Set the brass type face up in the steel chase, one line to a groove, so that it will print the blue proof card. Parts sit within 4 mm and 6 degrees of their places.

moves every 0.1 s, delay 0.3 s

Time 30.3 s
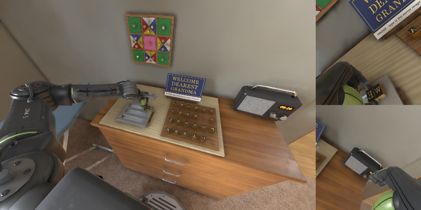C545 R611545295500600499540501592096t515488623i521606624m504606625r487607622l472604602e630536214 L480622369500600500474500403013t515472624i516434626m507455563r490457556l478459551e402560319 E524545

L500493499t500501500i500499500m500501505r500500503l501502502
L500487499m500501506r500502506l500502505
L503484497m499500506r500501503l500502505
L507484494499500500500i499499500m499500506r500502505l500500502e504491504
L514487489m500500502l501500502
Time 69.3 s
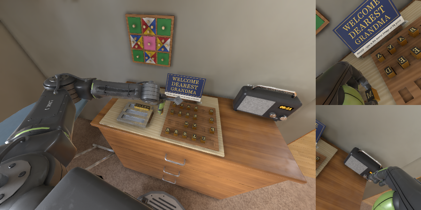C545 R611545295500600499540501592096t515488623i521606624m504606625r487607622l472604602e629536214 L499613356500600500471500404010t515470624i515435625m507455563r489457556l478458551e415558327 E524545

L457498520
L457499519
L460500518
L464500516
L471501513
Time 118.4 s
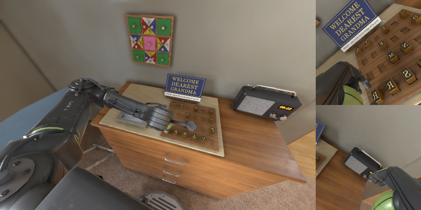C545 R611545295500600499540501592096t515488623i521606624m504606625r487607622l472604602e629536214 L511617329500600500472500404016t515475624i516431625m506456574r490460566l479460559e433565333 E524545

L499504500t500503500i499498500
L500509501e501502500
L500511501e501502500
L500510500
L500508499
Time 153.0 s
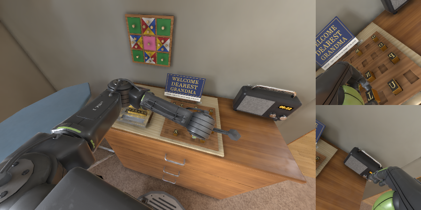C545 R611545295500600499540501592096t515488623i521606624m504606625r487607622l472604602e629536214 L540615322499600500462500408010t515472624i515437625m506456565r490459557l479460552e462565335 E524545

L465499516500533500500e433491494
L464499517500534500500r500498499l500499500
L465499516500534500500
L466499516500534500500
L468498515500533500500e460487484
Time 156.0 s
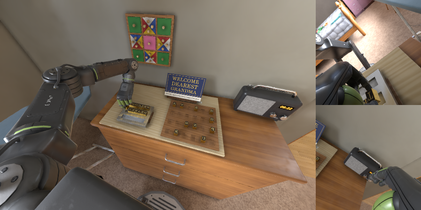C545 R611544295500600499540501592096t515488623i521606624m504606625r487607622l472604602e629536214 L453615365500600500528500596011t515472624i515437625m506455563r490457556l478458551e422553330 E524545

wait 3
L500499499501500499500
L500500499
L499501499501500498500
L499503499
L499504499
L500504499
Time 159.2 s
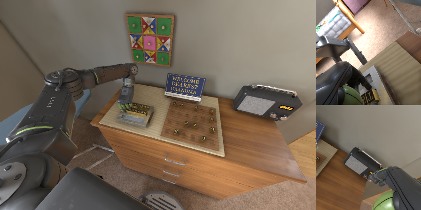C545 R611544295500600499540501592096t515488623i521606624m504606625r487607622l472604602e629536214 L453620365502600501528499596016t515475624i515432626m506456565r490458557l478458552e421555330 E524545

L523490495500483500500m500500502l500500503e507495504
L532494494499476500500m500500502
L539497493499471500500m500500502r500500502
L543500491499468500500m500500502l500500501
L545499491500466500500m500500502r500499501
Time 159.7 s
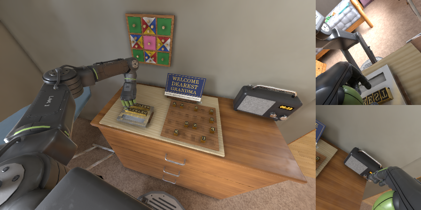C545 R611545295500600499540501592096t515488623i521606624m504606625r487607622l472604602e630536214 L461613364501600501507499600017t515475624i515431626m507456570r490461564l478461558e423553331 E524545

L545499491500465500500m500500502e500502500
L546499491500464499500e497498499
L546499491500465499500m500500501
L545499491500465499500
L546498492500465499500
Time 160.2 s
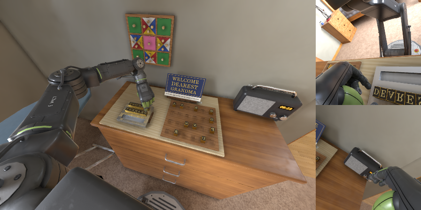C545 R611545295500600499540500592096t515488623i521606624m504606625r487607622l472604602e629536213 L485614360499600501448499585017t515475624i515431626m507456573r490460566l478461559e424555331 E524545

L546499492500465499500
L546499491501465500500e508490503
Re500499500 L546499491501465500500e514483505
L544499492501467499500e519479505
L540500492501469499500e526474505
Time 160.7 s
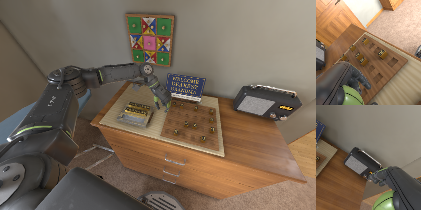C545 R611545295500600499540501592096t515488623i521606624m504606625r487607622l472604602e629536213 L510614356499600500407499537017t515475624i515431626m507456574r490460566l478461559e426553332 E524545

L538498492501471499500e532470504
L535498493501473499500e535475503
L534500493500473499500e535489503
L537499493500471499500e538502503
L541499492500468499500e546507502
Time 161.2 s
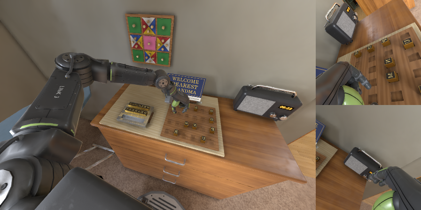C545 R611545295500600499540501592096t515488623i521606624m504606625r487607622l472604602e629536214 L532613352499600500402499480017t515475624i515431626m507456574r490460566l478461559e440540334 E524545

L544498492500465499500e555505498
L545498492500465499500e563503492
L542500492500467500500
L538501492500470500500
L530503493500475499500
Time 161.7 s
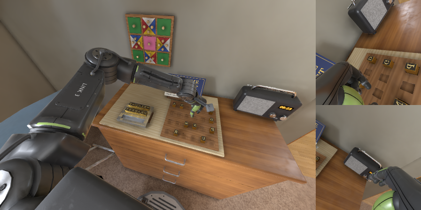C545 R611545295500600499540501592096t515488623i521606624m504606625r487607622l472604602e629536213 L554614348499600500428499431017t515475624i515431626m507456574r490460566l478461559e466541334 E524545

L522505495501480499500
L514505497501487500500e524516489
L508504497500492500500e516516493
L503502499
hold
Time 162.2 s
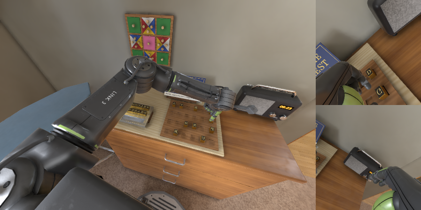C545 R611545295500600499540501592096t515488623i521606624m504606625r487607622l472604602e629535214 L571615346500600500467500406017t515475624i515431626m507456574r490460566l478461559e489546326 E524545

L499500499
hold
hold
hold
hold
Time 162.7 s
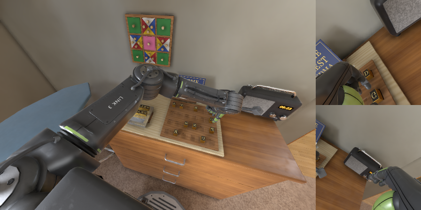C545 R611545295500600499540501592096t515488623i521606624m504606625r487607622l472604602e629536214 L573617345500600500471500404017t515475624i515431626m507456574r490460566l478461559e491549325 E524545

L498498500
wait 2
L498499500
hold
L499501500t500502500i500498500
L499505502500499500500
L498509503t500502500i500498500e501513500
L498510502e500517500
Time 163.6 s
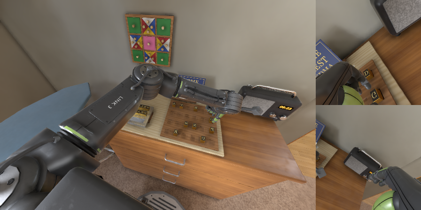C545 R611545295500600499540501592096t515488623i521606624m504606625r487607622l472604602e629536214 L573617346500600500471500404017t515476624i515431626m507456574r490460566l478461559e490549326 E524545

L498510502e499516500
L499507501e501512499
L499504500e501510499
Le501506499
hold
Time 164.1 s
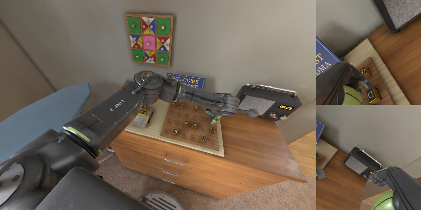C545 R611545295500600499540500592096t515488623i521606624m504606625r487607622l472604602e629536214 L572622347500600500472500404020t515477624i515429626m507456574r490460566l478461559e490556326 E524545

hold
hold
Lt501491500i500506500
Lt501490500e499506500
Lt500496500i500506500
Li500502499
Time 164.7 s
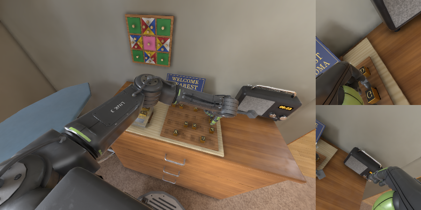C545 R611545295500600499540501592096t515488623i521606624m504606625r487607622l472604602e629536214 L573623347500600500472500404020t515477624i515429626m507456574r490460566l478461559e490557326 E524545

Lt500495499i501509498r500500499l501500499
Lt501487496i502514496m500500497r500500497l501500497
Lt501483495i502517495
Lm500500497r500500497l501500497
Lt501484495i502517495m500500497r500500497
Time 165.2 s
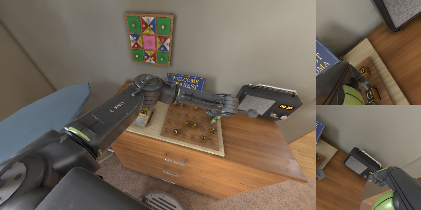C545 R611544295500600499540500592096t515488623i521606624m504606625r487607622l472604602e629535214 L573622347500600500472500404011t515471624i515435625m507456574r490460565l479461559e490557326 E524545

L498498499i503517495m500500497l500500498
L498493499t502484495m500500497r500500497l500500498
L498487499e499499500
L496480499500503500500m500500497r500499497l500499498
L492478500500506500500
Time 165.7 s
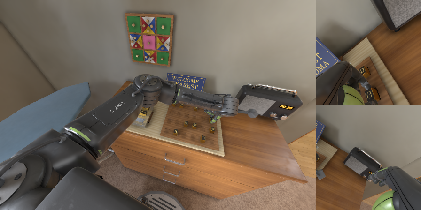C545 R611544295500600499540501592096t515488623i521606624m504606625r487607622l472604602e629535214 L572622347500600500472500404009t515470624i515435625m507456568r490460561l479460555e489557326 E524545

L485482500500512500500m500500497l500499498
L480485500500517499500r499499499
L473491500500524499500
L467496500500529500500e451495516
L463499500500533500500m500499499r500499499l500499499e446495513
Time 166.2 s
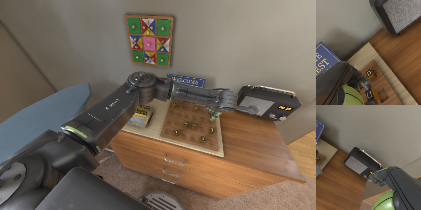C545 R611546295500600499540501592096t515488623i521606624m504606625r487607622l472604602e629536214 L568615347500600500460500408009t515470624i516435626m507456564r490459557l479459552e479555331 E524545

L462499500500535500500
L462498500500535500500
L462499499500535500500
L463499499500535500500
L464499500500534500500
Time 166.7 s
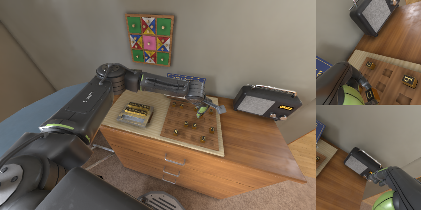C545 R611545295500600499540500592096t515488623i521606624m504606625r487607622l472604602e629536214 L551613347500600501417500445010t515470624i516435626m507455563r490458556l478458551e452553336 E524545

L463499500500535500500
L462499500500535500500
L461499500499535500500
L461499499499536500500e487510496
L462500499500536500500e494507498
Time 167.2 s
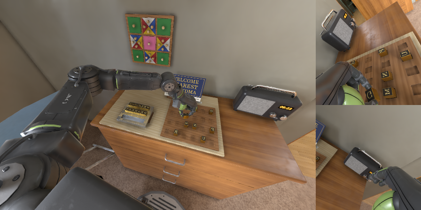C545 R611545295500600499540501592096t515488623i521606624m504606625r487607622l472604602e629536213 L532613346500600501400500505010t515470624i516435626m507455563r490458556l478458551e433556334 E524545

L462500499500536501500e498505499
L461500499500536501500e500503500
L462499499500536501500e501501500
L461499499500536501500e503500501
L462499499500536501500e503498501
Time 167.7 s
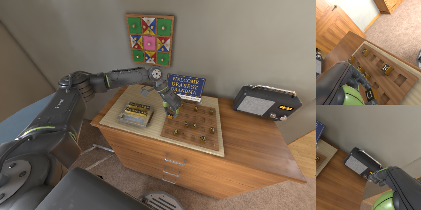C545 R611545295500600499540501592096t515488623i521606624m504606625r487607622l472604602e629536213 L512613346501600501423500564010t515470624i516435626m507455563r490458556l478458551e428560332 E524545

L461500499500536501500e503493502
L462500499500536502500
L464499500500533502500
L468500500500529501500
L473502499500524501500
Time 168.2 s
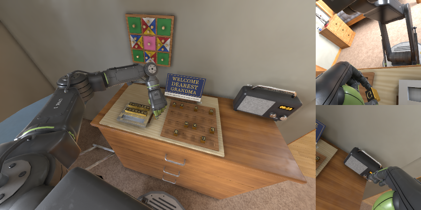C545 R611545295500600499540501592096t515488623i521606624m504606625r487607622l472604602e629536213 L492613346502600501479500598010t515470624i516435626m507455563r490458556l478458551e427558332 E524545

L479504499500519502500e499493500
L486504499501513501500
L492502500501508501500
L495501499
L498500499
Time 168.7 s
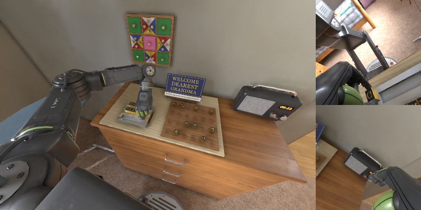C545 R611545295500600499540500592096t515488623i521606624m504606625r487607622l472604602e630536213 L478614346501600500524500597010t515470624i516435626m507455563r490458556l478458551e425556332 E524545

L499499499500500500500
hold
hold
L501500500
L501501500501499499500
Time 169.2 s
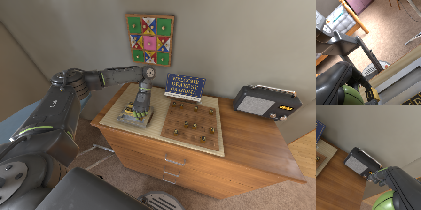C545 R611545295500600499540501592096t515488623i521606624m504606625r487607622l472604602e629536213 L476615346500600500528500596010t515470624i516435626m507455563r490458556l478458551e425557332 E524545

L501503500
L500504500501499499500
L499505499
L499505499
L499505499
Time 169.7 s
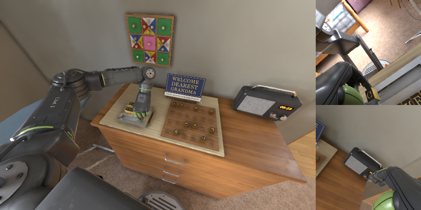C545 R611545295500600499540501592096t515488623i521606624m504606625r487607622l472604602e629536213 L477617347502600501527498596010t515470624i516435626m507455563r490458556l478458551e425557332 E524545

L499504499
L499504499
L499504499
L500504499
L501503499
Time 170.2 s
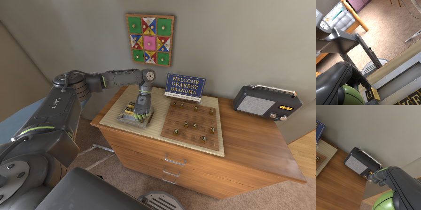C545 R611545295500600499540501592096t515488623i521606624m504606625r487607622l472604602e629536213 L477620347502600502527498596010t515470624i516435626m507455563r490458556l478458551e425559331 E524545

L502502499
hold
L500500499
hold
hold
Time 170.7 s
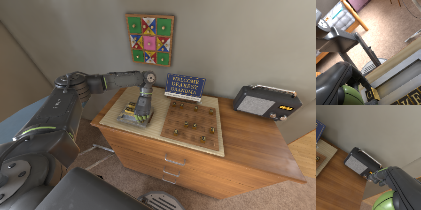C545 R611545295500600499540501592096t515488623i521606624m504606625r487607622l472604602e629536213 L477622346502600502527498596010t515470624i516435626m507455563r490458556l478458551e426560332 E524545

Lt501490497i501510497
Lt500498500i500502500
Lt500502500i500498500
Lt500504500i500496500
hold
L499498499
L499493499m500501505r500500503l500502504
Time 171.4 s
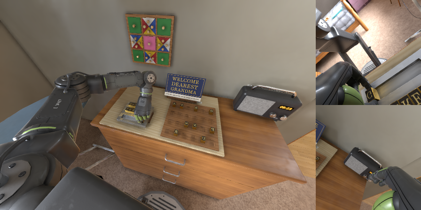C545 R611545295500600499540501592096t515488623i521606624m504606625r487607622l472604602e629536214 L477622346502600502527498596013t515472624i515433626m507455563r490458556l478458551e426560332 E524545

L499487499t500501500m500502507r500501504l500501503
L501484499500497500500m499502507r500502507l501502506
L502483498500494500500m499500506l501500503
L505486497500488500500r500501504l500500503
L508491495500482500500i500501500m500500502r500500502l500500502e496495499
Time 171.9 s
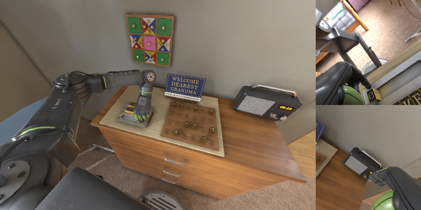C545 R611545295500600499540501592096t515488623i521606624m504606625r487607622l472604602e629536213 L477619346502600502527498596016t515475624i515430626m507457568r490459559l478460554e425558332 E524545

L511495494499476500500m500500502r500500502
L513497493499471500500
L515499492500468500500r500500501l500500501
L516499492500466500500
L516499492500465499500e484499493
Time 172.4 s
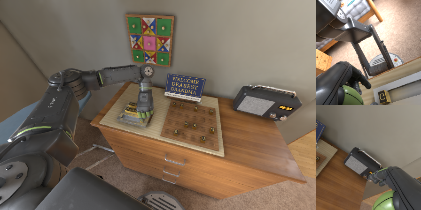C545 R611545295500600499540501592096t515488623i521606624m504606625r487607622l472604602e629536213 L482614344501600501495499600016t515475624i515431626m506457574r490460565l478460558e422557330 E524545

L516499492500465499500l501501501e483497492
L516499491500465499500
L516499491499465499500
L516499492499465500500
L516499492500465500500
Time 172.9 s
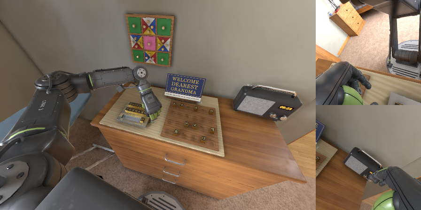C545 R611545295500600499540501592096t515488623i521606624m504606625r487607622l472604602e629536213 L491614341500600502437498577016t515475624i515431626m506457574r490460566l479461560e413557326 E524545

L516499492500465500500e490494494
L516499492500465499500e493491496
L516499492500466499500
L515499492500468500500
Re500499500 L516499492500468500500e507504505
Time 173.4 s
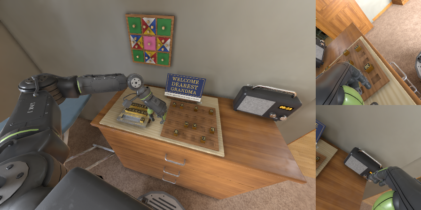C545 R611545295500600499540501592096t515488623i521606624m504606625r487607622l472604602e630536214 L500614337499600501403498523016t515475624i515431626m506457574r490460566l479461560e407555323 E524545

L516500492499467499500e512510507
L516499493500465499500e519512510
L516499493500464500500e527511514
L517498493500464499500e534507517
L517500492500464499500e542509518
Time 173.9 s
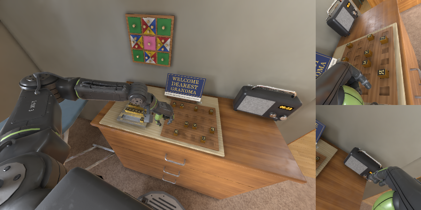C545 R611544295500600499540501592096t515488623i521606624m504606625r487607622l472604602e629535214 L509614332499600500407499464016t515475624i515431626m506457574r490460566l479461560e412556326 E524545

L516498492501467499500
L515499493501470499500
L511503494500474500500e541504509
L508505495500480500500e535501505
L505505497500487500500
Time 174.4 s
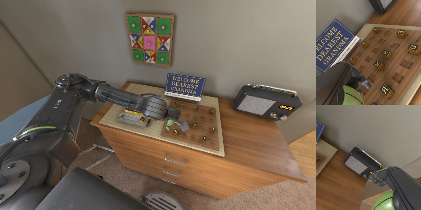C545 R611544295500600499540500592096t515488623i521606624m504606625r487607622l472604602e629535214 L518613329500600500445500416016t515475624i515431626m506457574r490460566l479461560e433561334 E524545

L502506498500492500500
L501502499500496500500
hold
L499499499
hold
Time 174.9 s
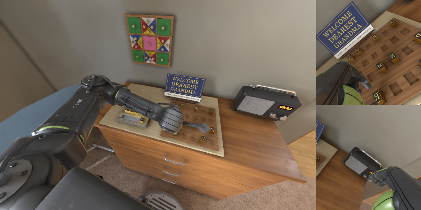C545 R611545295500600499540501592096t515488623i521606624m504606625r487607622l472604602e629536214 L521617327500600500471500404016t515475624i515431626m506457574r490460566l479461560e444563335 E524545

Lt500503501i500498500
L499503500
L499508500t500502500
L499511500
L499511499
L499509499500499500500
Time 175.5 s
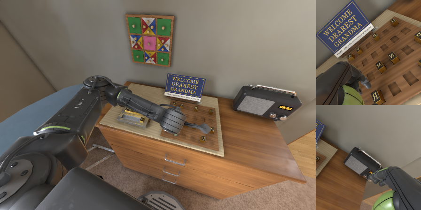C545 R611545295500600499540501592096t515488623i521606624m504606625r487607622l472604602e629536214 L522618327500600500471500404020t515478625i516429626m506457574r490460566l479461560e445564335 E524545

L499507499
L499503500500500500500
hold
L499499500
hold
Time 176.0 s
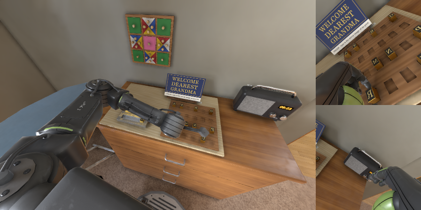C545 R611545295500600499540501592096t515488623i521606624m504606625r487607622l472604602e629536214 L522623327500600500472500404020t515478624i516429626m506457574r490460566l479461560e445567335 E524545

Lt500497500i499503500
Lt500495500i500506500
Lt500495500i500506500
Lt500495500i500507500
Lt500496500
Lt500499500i500504499
Lt500493498i501510497m500500499r500500499l500500499
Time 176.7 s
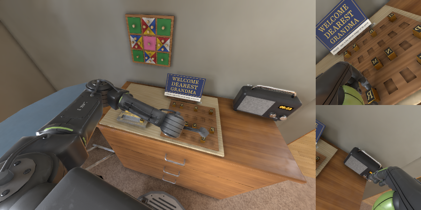C545 R611545295500600499540501592096t515488623i521606624m504606625r487607622l472604602e629536214 L522623327500600500472500404012t515473624i515434626m506457574r490460566l479461560e445567335 E524545

Lt501487496i502516495m500500497r500500497l500500497
Lt501483495i503518494l501500497
Li503518494m500500497r500500497
Lt501483495i503519494m500500497r500500497l501499497
L499495499m500500497
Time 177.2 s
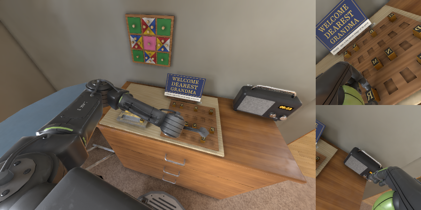C545 R611545295500600499540501592096t515488623i521606624m504606625r487607622l472604602e629536214 L522623327500600500472500404010t515471624i515436626m506456572r490460564l479461557e445567335 E524545

L498489499m500500497r500500497l500500498
L496482500m500500497r500500497l500500498
L492478502e492484502
L485479505m500500497r500499498l500499498
L478484508
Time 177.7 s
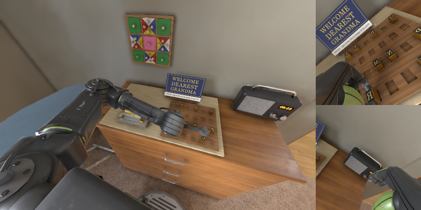C545 R611545295500600499540501592096t515488623i521606624m504606625r487607622l472604602e629536214 L521619327500600500472500404010t515472624i515437626m506456567r490460559l479461554e444565335 E524545

L470491512
L462497515m500499498r499499499l500499499
L457499517
L455499517e448494479
L454499518r500498499l500499499e446493474
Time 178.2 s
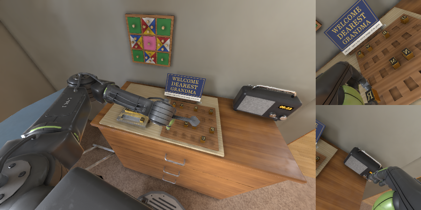C545 R611545295500600499540501592096t515488623i521606624m504606625r487607622l472604602e629536214 L509613333500600500472500404010t515472624i515437626m506456564r490459557l479459552e428560333 E524545

L454499518e449493470
L456500516e456493469
L460500515
L468501513
L474503510
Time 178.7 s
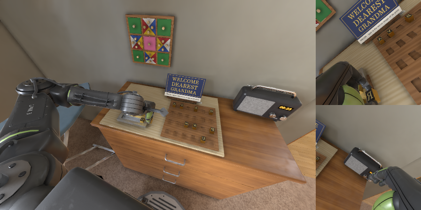C545 R611545295500600499540501592096t515488623i521606624m504606625r487607622l472604602e630536214 L485613342500600499472500404010t515472624i515437626m506455563r490457556l478458551e401557318 E524545

L483503506
L490503503
L495502502
hold
L499499499
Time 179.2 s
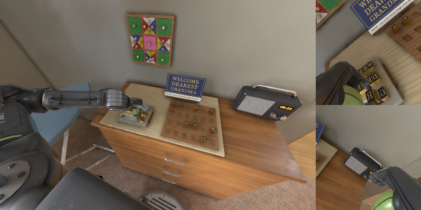C545 R611545295500600499540501592096t515488623i521606624m504606625r487607622l472604602e630536214 L473615347500600500472500404010t515472624i515437626m506455563r490457556l478458551e391556308 E524545

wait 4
L500498498
hold
hold
L500499499
L501500501
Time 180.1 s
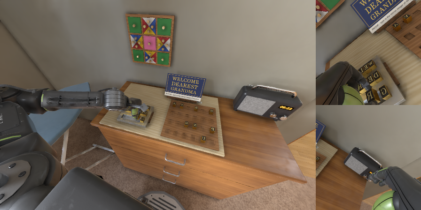C545 R611545295500600499540501592096t515488623i521606624m504606625r487607622l472604602e630536214 L473615347500600500472500404010t515472624i515437626m506455563r490457556l478458551e391556308 E524545

L501501502500499501500
L501502501
L501504500
L500505499
L499504499
L499504499
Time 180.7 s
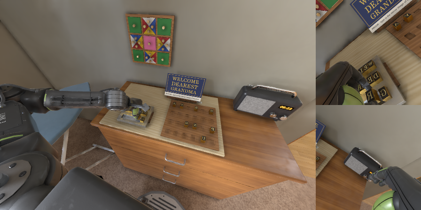C545 R611545295500600499540501592096t515488623i521606624m504606625r487607622l472604602e630536214 L473617348499600499473499404010t515472624i515437626m506455563r490457556l478458551e392556309 E524545

L500505499
L500505499
L500504499
L500503499
L501503499
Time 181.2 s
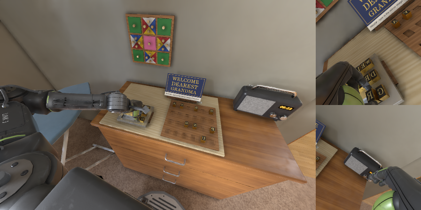C545 R611545295500600499540501592096t515488623i521606624m504606625r487607622l472604602e630536214 L473620348499600499473499404010t515472624i515437626m506455563r490457556l478458551e392557310 E524545

L502502499
L501501499
L500500499
L500500499
hold
